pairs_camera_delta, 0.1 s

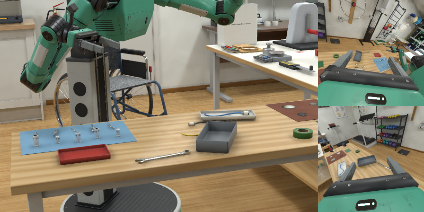R -162 -187 1612, 89 33 -33, -41 23 -88, 95. L 318 -513 1960, -36 45 -82, -92 -29 25, 110. Camera 540, -4 -97 -26

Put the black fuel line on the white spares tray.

R: position x=+34 y=+25 z=+20 rotation rx=+0.0 ry=-7.5 rz=+2.9 grip=-9 | L: position x=+0 y=+0 z=+0
